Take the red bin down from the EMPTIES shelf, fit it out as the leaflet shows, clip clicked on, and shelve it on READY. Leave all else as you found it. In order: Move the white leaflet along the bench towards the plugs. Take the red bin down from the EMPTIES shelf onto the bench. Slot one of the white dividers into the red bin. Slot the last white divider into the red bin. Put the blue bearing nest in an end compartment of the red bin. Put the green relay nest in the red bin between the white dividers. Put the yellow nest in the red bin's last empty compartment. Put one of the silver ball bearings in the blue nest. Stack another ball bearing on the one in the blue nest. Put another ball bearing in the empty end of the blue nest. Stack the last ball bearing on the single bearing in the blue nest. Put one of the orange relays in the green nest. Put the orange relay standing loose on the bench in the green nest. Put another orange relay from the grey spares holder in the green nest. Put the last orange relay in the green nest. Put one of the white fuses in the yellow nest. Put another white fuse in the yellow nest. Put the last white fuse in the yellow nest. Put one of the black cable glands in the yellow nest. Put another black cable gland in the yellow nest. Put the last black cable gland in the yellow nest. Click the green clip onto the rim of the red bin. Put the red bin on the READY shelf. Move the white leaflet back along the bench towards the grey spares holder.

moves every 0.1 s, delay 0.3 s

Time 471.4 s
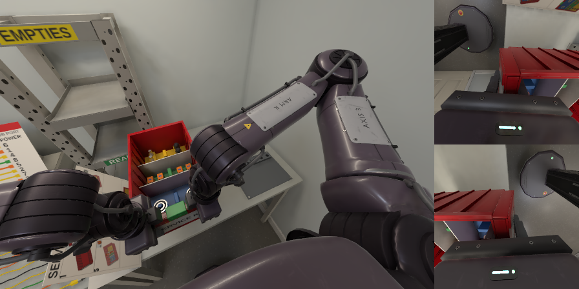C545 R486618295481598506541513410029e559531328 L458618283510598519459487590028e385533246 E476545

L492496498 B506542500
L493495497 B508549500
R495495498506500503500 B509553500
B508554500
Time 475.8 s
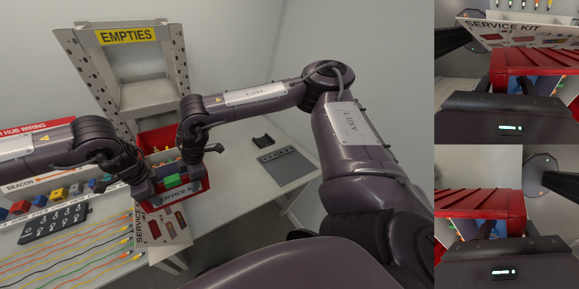C544 R475620323486599494543501410061e554537337 L448620311513599506461500592058e385536262 E476545

hold
hold
hold
hold
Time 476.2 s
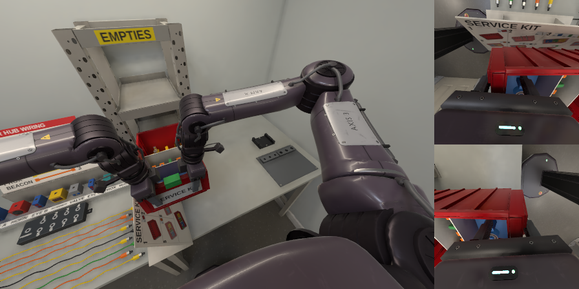C544 R475620323486599493543500410062e554537337 L448620311513599505461501592060e386537262 E476545

hold
hold
hold
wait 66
R490502524 L490502524
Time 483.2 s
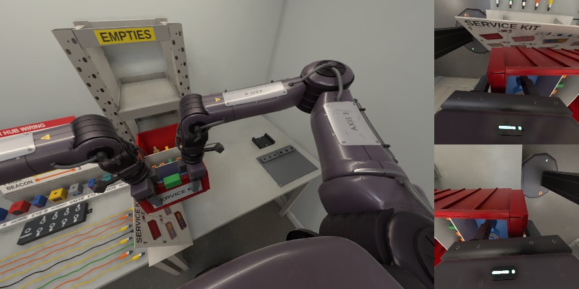C544 R475620323486599493543500410063e554537337 L448620311513599505461501592061e386536262 E476545

R490500525505501503500 L490500524505499502500
R490498526504501502500 L490498525504499501500
R490496526503501502500 L489496526503500501500
R489494527502501502500e502491497 L488494527503500501500
R489493527502500501500e501487496 L488493527503499501500e501487496
R489493527502500501500e501486496 L488493527503499500500e502484494
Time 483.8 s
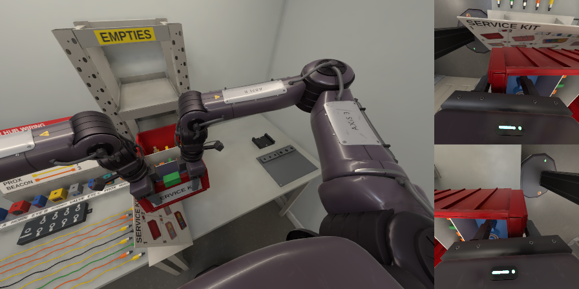C544 R475618324487599492543498410063e554536337 L448618312514599503461503592060e386536262 E476545

R489494528502501501500e501487496 L488494527502499500500e502486495
R489495528502501501500e501489496 L488495527502499501500
R489497527 L489497526503500501500
R489500526504500502500 L489500526
